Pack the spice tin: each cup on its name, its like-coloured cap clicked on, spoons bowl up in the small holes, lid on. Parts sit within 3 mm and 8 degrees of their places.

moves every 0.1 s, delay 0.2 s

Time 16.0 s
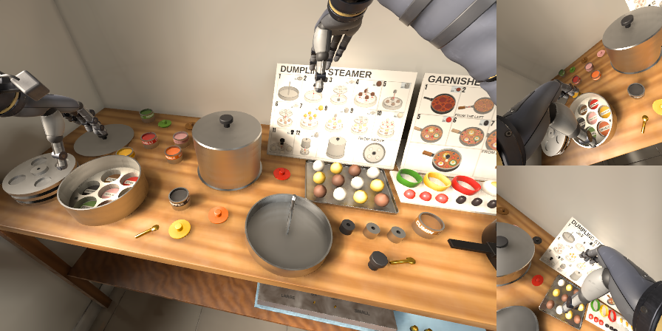C542 R536542370500600500515500599096t515488623i521606624m504606625r487607622l472604602e588528298 L413568345500600500485500401096t515512623i521394624m504394625r488393622l472396602e368569271 E508543

hold
Lm500502500
Li498500500m500519499r500511501l500502501
Li496500500m500544485r500542494l502524507
Li495500500m501556462r502564467l506554496
Li496500500m502543456r503553447l507562469
Lm502520467r502526452l504540454
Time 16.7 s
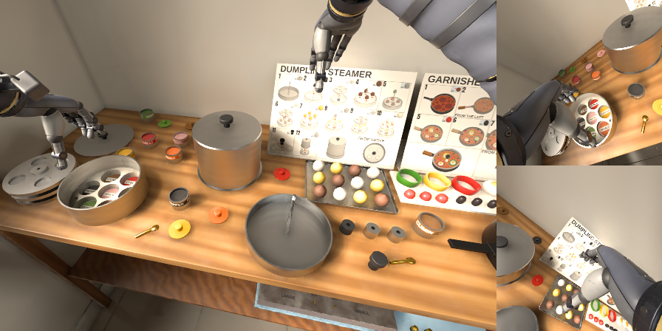C542 R536542370500600500515500599096t515488623i521606624m504606625r487607622l472604602e588528298 L413568344500600500485500401082t515512623i518394624m504437611r488434615l474420609e368569271 E508543

Ll502514464
Lm501502493r500500493l501500484
Lt500499500i500503501m500500495r500499497l501500493
L502503504500502500500t500491501i500514501
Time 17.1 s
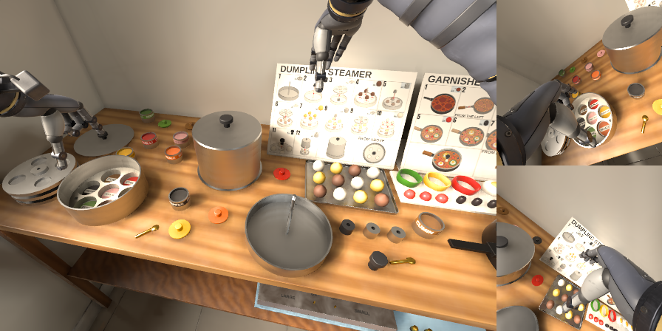C542 R536542370500600500515500599096t515488623i521606624m504606625r487607622l472604602e588528298 L413568344500600500485500401072t515512623i515395624m506457578r490460568l478461564e368569271 E508543

L505507512500505500500t500488501i500516501
L510514522500510500500t500485501i500514500
L514520532500514500500t500493501i500503501
L517524537500516500500t500481500i500516500m500500498r500500498l500499498
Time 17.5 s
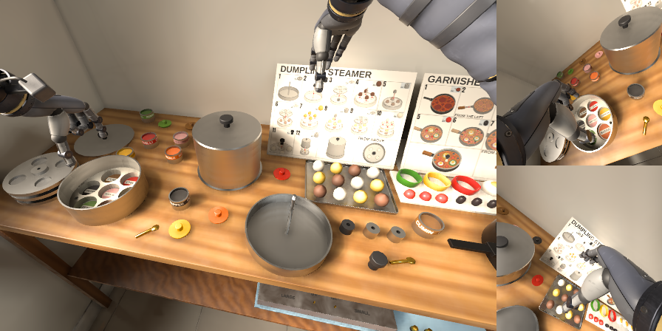C542 R536542371500600500515500599096t515488623i521606624m504606625r487607622l472604602e588528298 L415572350500600500477500403052t515501624i515411625m506456574r490459566l479461560e370571275 E508543

L518525539500517500500t500497500i500503500m500500501r500501500l500499500
L518525540501517500500t500488500i500513499m500500499r500500499l500500499
L518525540501517500500t500505500i500492500m500500501r500500501l500500501
L518525540501518500500r500500501
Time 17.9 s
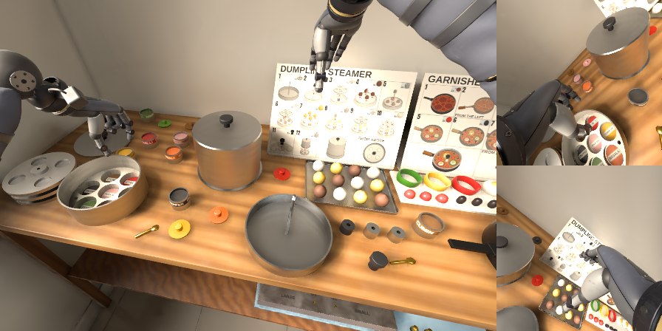C542 R536542370500600500515500599096t515488623i521606624m504606625r487607622l472604602e588528298 L422582366500600499454499411038t515490625i515419625m506456574r490460565l478461559e380578288 E508543

L517526540501518500500
L517526540501518500500
L517526539501517500500
L516524536501516500500
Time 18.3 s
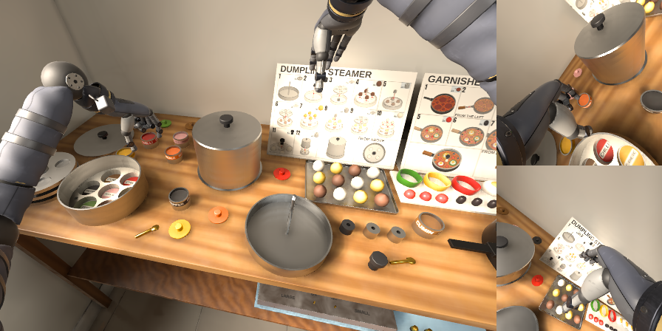C542 R536542370500600500515500599096t515488623i521606624m504606625r487607622l472604602e588528298 L429592381500600499434499425044t515493625i515413626m506456574r490460566l478461559e389581297 E508543

L514523532500515500500
L510521522500511500500
L505518511501505500500
L501512503
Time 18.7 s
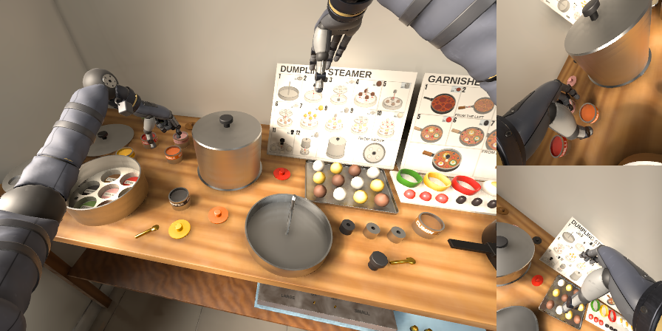C542 R536542370500600500515500599096t515488623i521606624m504606625r487607622l472604602e588528298 L436602396500600499418499442045t515494625i515413626m506456574r490460566l478461559e404579310 E508543

L499505500501500500500
hold
hold
L501500500
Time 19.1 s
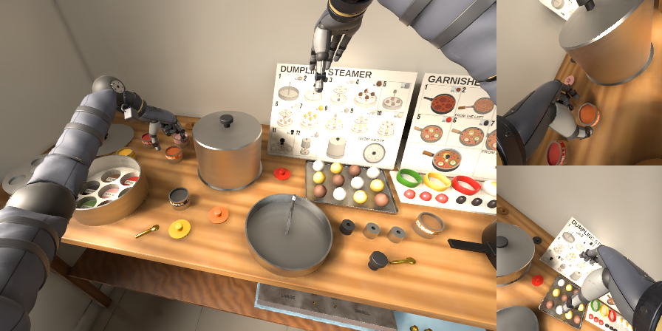C542 R536542371500600500515500599096t515488623i521606624m504606625r487607622l472604602e588528298 L437607398500600500417500445045t515494625i515413626m506456574r490460566l478461559e408579312 E508543

L501505502
L501512503
L500516502
L500518501
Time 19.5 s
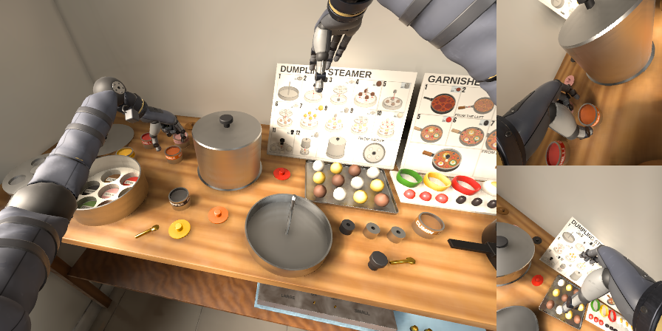C542 R536542371500600500515500599096t515488623i521606624m504606625r487607622l472604602e588528298 L437609398500600500417500444045t515494625i515413626m506456574r490460566l478461559e408580312 E508543

L500515501
L500511500t500498500i500503500
L500507500t500490500i500511500
L500504500
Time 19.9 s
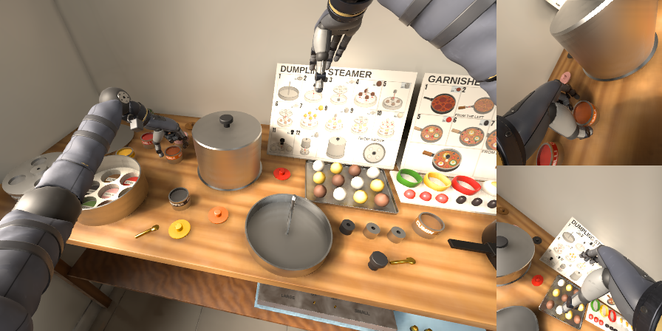C542 R536542370500600500515500599096t515488623i521606624m504606625r487607622l472604602e588528298 L437615399500600500417500444044t515494625i515413626m506456574r490460566l478461559e409582311 E508543

Lt500491500i500511500
Lt500502500i500501500
Lt501493499i501509499m500500498r500500498l501500499
Lt501484497i502517496m500500497r500500497l501500497
L500499500t501478496i502521495
L500490499500501500500m500500497r500500497
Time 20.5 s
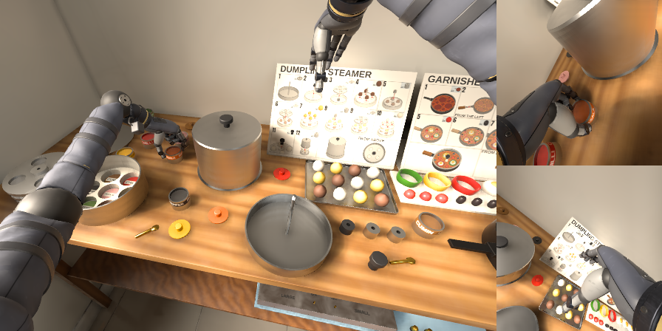C542 R536542370500600500515500599096t515488623i521606624m504606625r487607622l472604602e588528298 L437616399500600500417500444033t516487625i516423626m506456572r490460564l479461558e409582311 E508543

L500478498500502500500t501475495i502523495m500500497r500500497l501499498
L496465492500505500500m500500497l501499498
L492458485500507500500m500500497r500500497l501499498
L485460474500508500500m500500497l500500498
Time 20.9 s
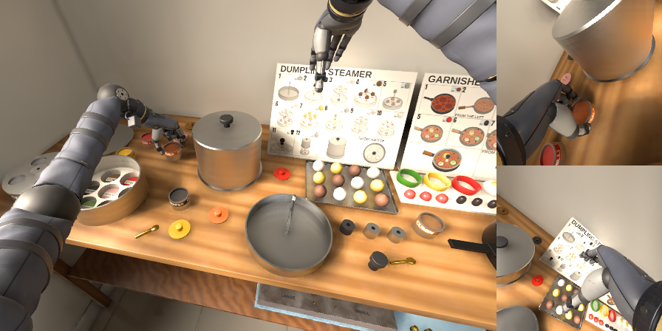C542 R536542370500600500515500599096t515488623i521606624m504606625r487607622l472604602e588528298 L437611398500600500416500446032t515486624i515424625m506456569r490460561l479460556e409581311 E508543

L480468465500508500500m500500497r500499497l500500498
L476479459499508500500
L475487456499508500500m500500497r500499498l500499498
L474493454499509499500
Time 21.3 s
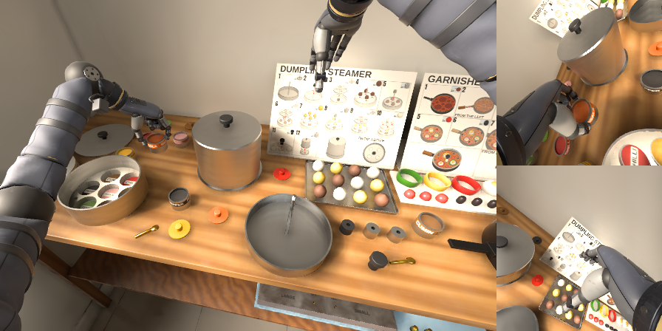C542 R536542371500600500515500599096t515488623i521606624m504606625r487607622l472604602e588528298 L430595386499600501410500457031t515486624i515423625m506456566r490460559l479460553e401577308 E508543

L473498453499509499500
L473502453499508500500m500499499r500499499l500499499
L474504453499508500500e468499459
L474509454499509500500
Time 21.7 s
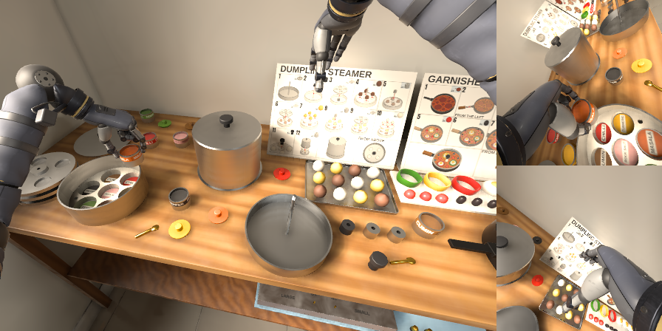C542 R536542370500600500515500599096t515488623i521606624m504606625r487607622l472604602e588528298 L417593364499600501405500469032t515486624i515423625m506456563r490459557l478459552e384581291 E508543

L475514457499509500500r499499499
L480522465499508500500
L486528475499506500500
L493527487499504499500
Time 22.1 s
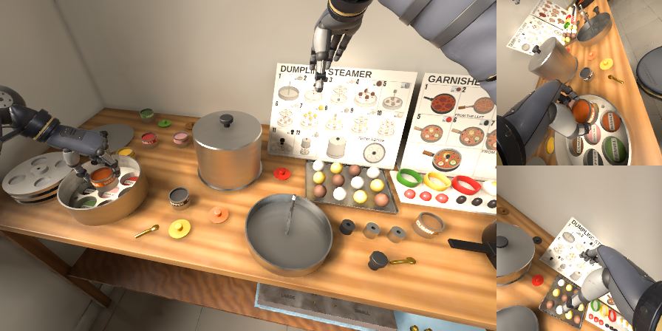C542 R536542371500600500515500599096t515488623i521606624m504606625r487607622l472604602e588528298 L407599347499600501402499482032t515486624i515423625m506455563r490458556l478458551e372579274 E508543

L498521496
L500512500
L500504500500500501500
hold
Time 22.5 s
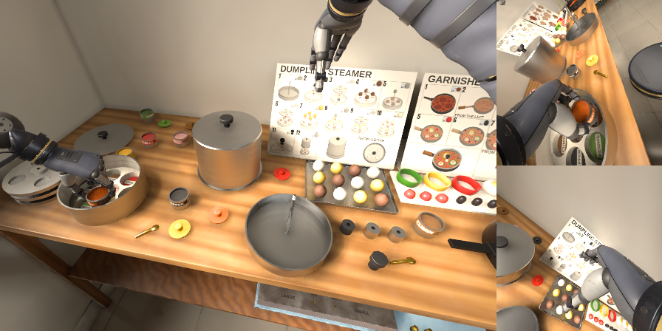C542 R536542370500600500515500599096t515488623i521606624m504606625r487607622l472604602e588528298 L405607343500600500401500485032t515486624i515423625m506455563r490458556l478458551e371580269 E508543

hold
hold
L500503498
L500507497
L500510497
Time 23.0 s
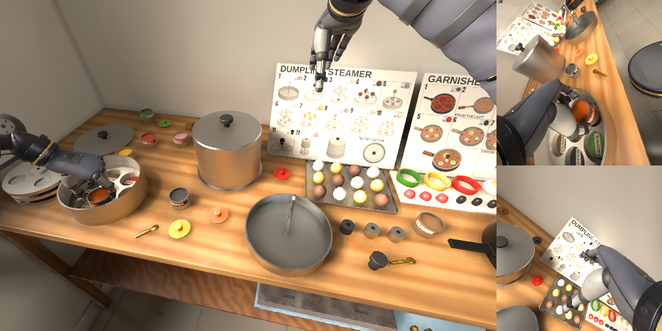C542 R536542370500600500515500599096t515488623i521606624m504606625r487607622l472604602e588528298 L405608343499600500401500485032t515486624i515423625m506455563r490458556l478458551e371581268 E508543

L500511499
L500513500
L500512500
L500507500
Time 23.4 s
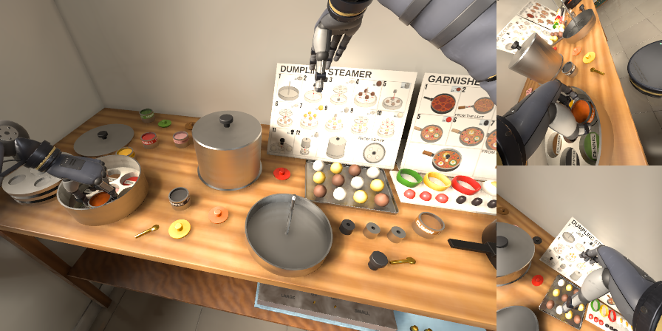C542 R536542371500600500515500599096t515488623i521606624m504606625r487607622l472604602e588528298 L405612342500600500401500485032t515486624i515423625m506455563r490458556l478458551e371583267 E508543

hold
hold
hold
Lt500488498i501512498
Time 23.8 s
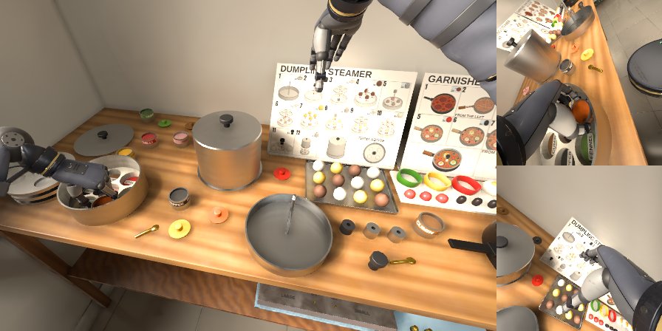C542 R536542371500600500515500599096t515488623i521606624m504606625r487607622l472604602e588528298 L405615343500600500401500485032t515486624i515423625m506455563r490458556l478458551e372583267 E508543

L500498500t499500500i500501500
L500497500t500501500i500498500
L500495499500499500500t500502500i500497500
L500487499500497500500t500503500i500496500
L501479500500493500500t500504500i500495500m500501503r500501502l500501501
L502475500500487500500t500503500m500501506r501503503l501502505
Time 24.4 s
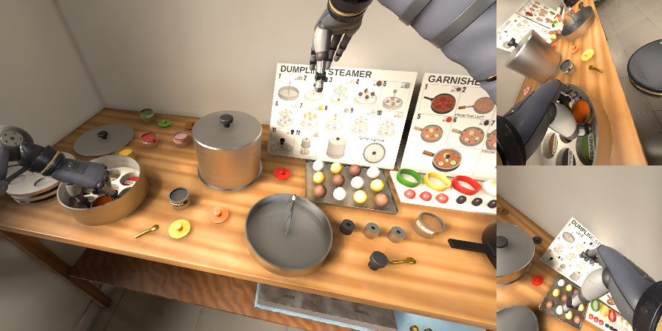C542 R536542370500600500515500599096t515488623i521606624m504606625r487607622l472604602e588528298 L404613342500600500401500484036t515488624i515420625m506455563r490458556l478458551e371582266 E508543

L503474500500483500500t500502500i500496500r500501506l500501503
L504474501500481500500t500503500i500496500m500500506r500501504l501502506
L506474501500480499500m500500506r500500503
L508475501500480500500r500500502
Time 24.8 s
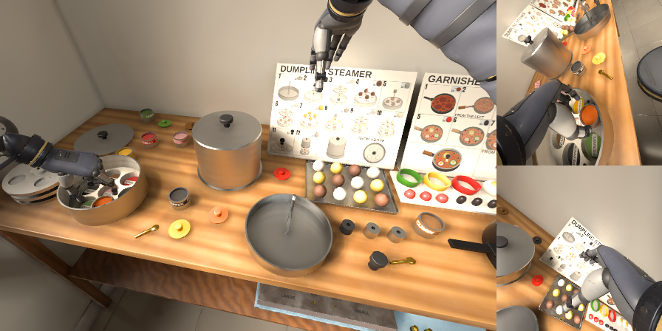C542 R536542371500600500515500599096t515488623i521606624m504606625r487607622l472604602e588528298 L405603343499600500406499465041t515492624i515415625m506456568r490460560l478460555e368578264 E508543

L511476502500481500500m500500503r500500502l500500502
L514478503500481500500r500500502
L517480503500480500500r500500502
L520484503500480500500r500500502
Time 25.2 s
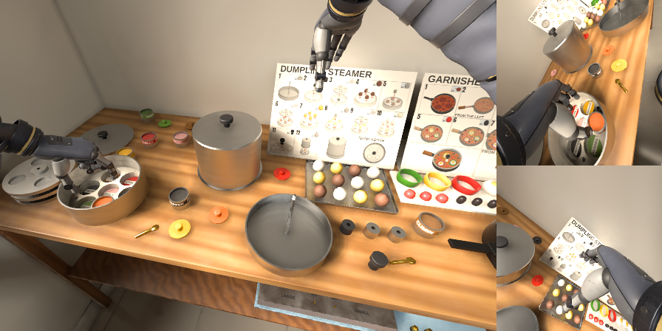C542 R536542371500600500515500599096t515488623i521606624m504606625r487607622l472604602e588528298 L409592343500600500421500439045t515494624i515413625m506456574r490460563l478461559e367574262 E508543

L522486503501480500500r500500502
L524489504501480499500
L525492505500480499500
L526496505500480499500
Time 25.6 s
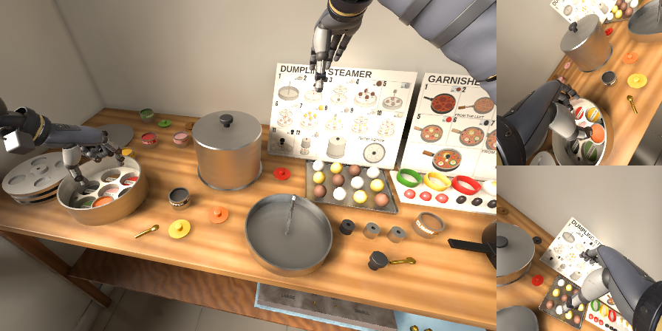C542 R536542371500600500515500599096t515488623i521606624m504606625r487607622l472604602e588528298 L418585345499600500442500418045t515494624i515413625m506456574r490460566l478461559e365566263 E508543

L526498505500480500500
L527500505500480500500
L526501505500480500500
L526504504500481500500
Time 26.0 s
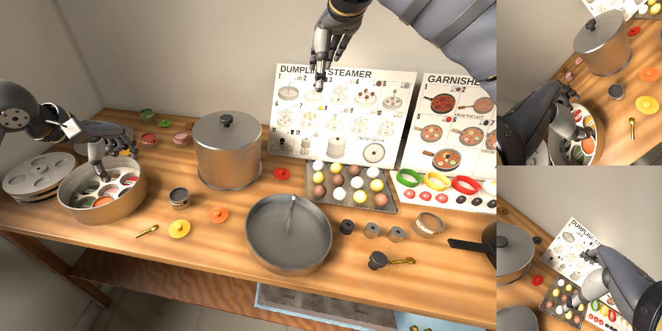C542 R536542371500600500515500599096t515488623i521606624m504606625r487607622l472604602e588528298 L429584347499600500468500405045t515494624i515413625m506456574r490460566l478461559e370570275 E508543

L526505504500481500500
L525508504500480500500
L524511504500480500500e524510528
L521515504500480500500e519502523
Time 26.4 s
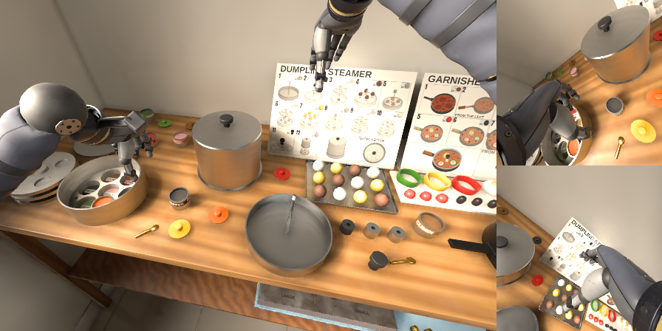C542 R536542371500600500515500599096t515488623i521606624m504606625r487607622l472604602e588528298 L440586349500600500497500400045t515494624i515413625m506456574r490460566l478461559e381578289 E508543

L518518503500480500500e516496520
L515521502500481500500e513496516
L512523502500481500500e512496514
L508524502500481500500e510495512
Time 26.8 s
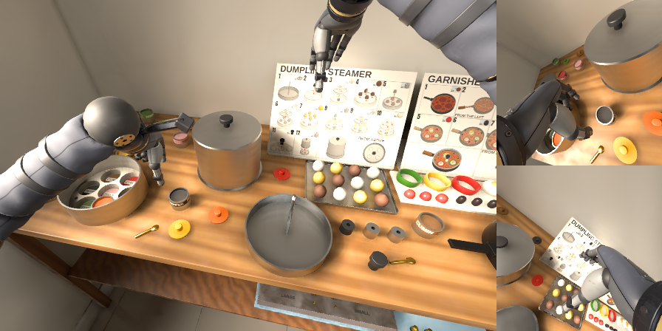C542 R536542371500600500515500599096t515488623i521606624m504606625r487607622l472604602e588528298 L449593350500600500527500404045t515494624i515413625m506456574r490460566l478461559e388578298 E508543

L504524501500482500500e507495509
L502522500500487500500e504495506
L500518499500492500500e499495502
L499510500
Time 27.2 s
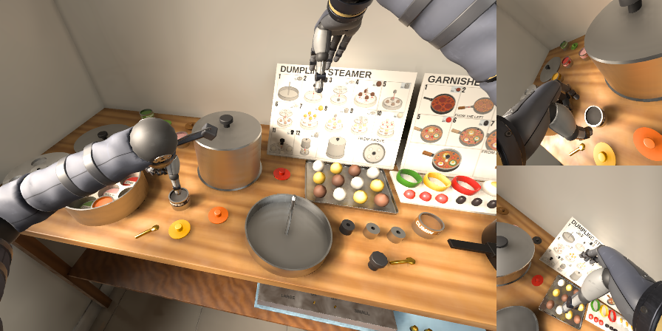C542 R536542370500600500515500599096t515488623i521606624m504606625r487607622l472604602e588528298 L452603351499600500552500414045t515494624i515413625m506456574r490460566l478461559e392576302 E508543

hold
hold
hold
L501510499
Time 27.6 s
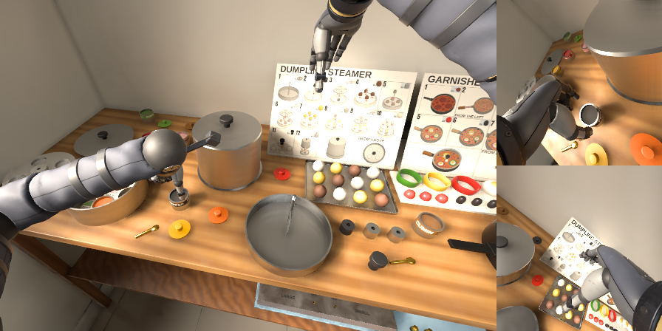C542 R536542371500600500515500599096t515488623i521606624m504606625r487607622l472604602e588528298 L452607351499600500556500417045t515494624i515413625m506456574r490460566l478461559e392575302 E508543

L501520499
L500522500
L500518500t500496500i500505500
L500512500t500488500i500512500
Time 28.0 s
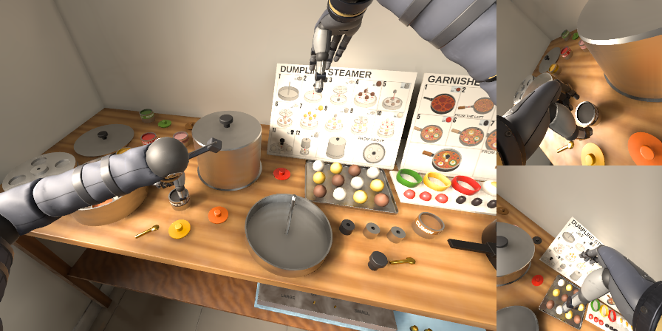C542 R536542370500600500515500599096t515488623i521606624m504606625r487607622l472604602e588528298 L452613351499600500555500417045t515494624i515413625m506456574r490460566l478461559e391578301 E508543

Lt500488500i500512500
L500501500t500489500i500512500
Lt500499500i500504500
Lt501490499i501512498m500500498r500499498l501500499
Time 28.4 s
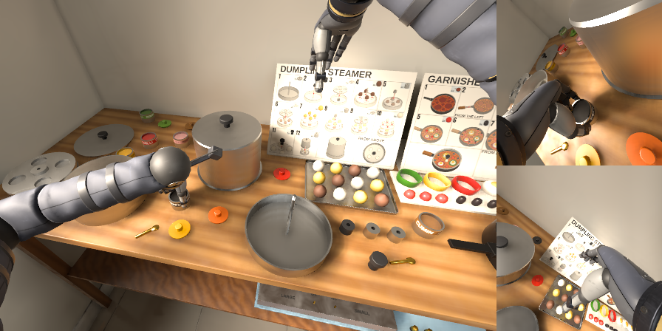C542 R536542371500600500515500599096t515488623i521606624m504606625r487607622l472604602e588528298 L452617351500600500555500417034t515487625i515422626m506456574r490460566l478461559e391579300 E508543

Lt502481497i503520496m500500497r500500497l501500497
L500499499t502477496i503522495m500500497
L500489499500502500500t502475495i503524495m500500497r500500497
L498477500500505500500m500500497r500500497l501500498
L490464502500510500500m500500497l501499498
L480457503500514500500m500500497r500500497l500500498e474472486
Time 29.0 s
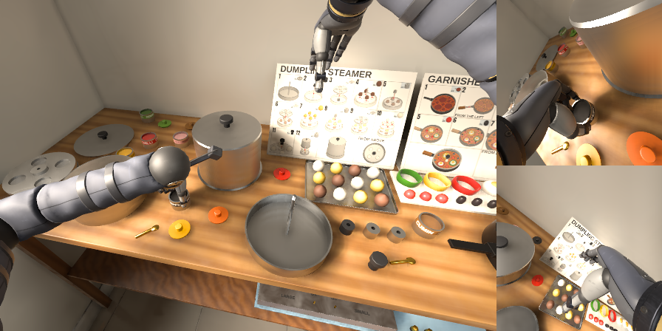C542 R536542370500600500515500599096t515488623i521606624m504606625r487607622l472604602e588528298 L452614350500600500554500416032t515486624i516423625m506456570r490460562l479461556e390577300 E508543

L467461504500517500500m500500497l500500498
L457470505500518500500
L450480506500518499500m500500497r500499497l500499498
L447487507500518499500
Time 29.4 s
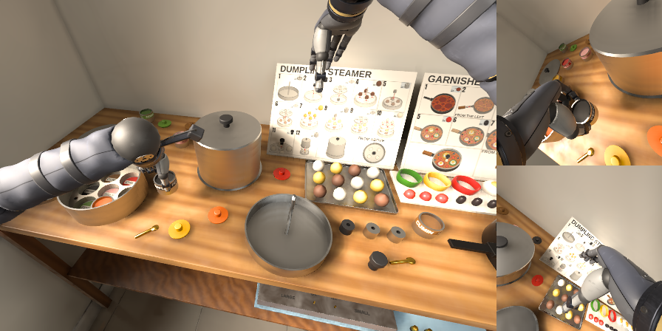C542 R536542371500600500515500599096t515488623i521606624m504606625r487607622l472604602e588528298 L441598352499600500534500406031t515486624i516423625m506456566r490460559l479460554e377566290 E508543

L446494508500518500500
L446498508500518500500m500499498r499499499l500499499
L446500508500518500500
L446503508501518500500
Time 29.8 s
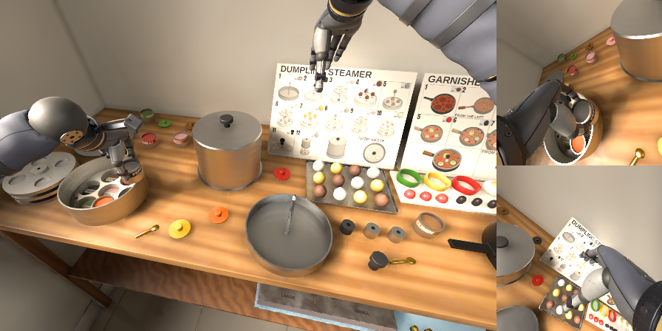C542 R536542371500600500515500599096t515488623i521606624m504606625r487607622l472604602e588528298 L421593355500600499511499401031t515486624i516423625m506456564r490459557l479459552e368558274 E508543

L446507507501518500500r500498499l500499499
L448512507501518500500
L457521506501517500500
L469528505500515501500
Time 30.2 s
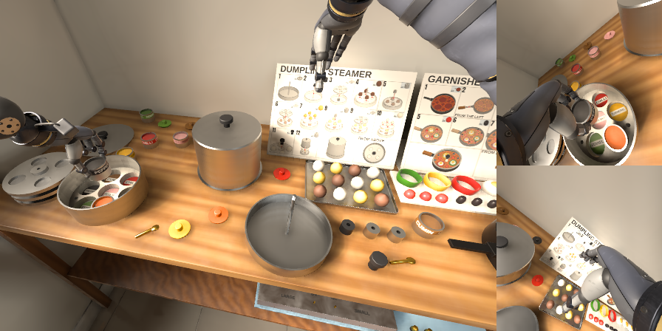C542 R536542371500600500515500599096t515488623i521606624m504606625r487607622l472604602e588528298 L398595359500600499485499401032t515486624i516423625m506455562r490458556l478458551e363551261 E508543

L484527502500509501500
L495521501500504501500
L500511499
hold
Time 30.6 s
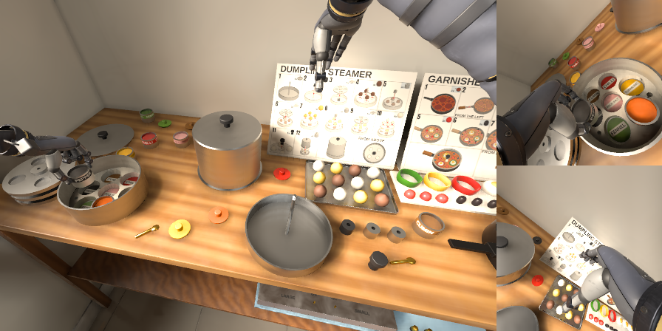C542 R536542370500600500515500599096t515488623i521606624m504606625r487607622l472604602e588528298 L384605361500600500465500406032t515486624i516423625m506455562r490457556l478458551e363551260 E508543

L501500499
hold
hold
hold
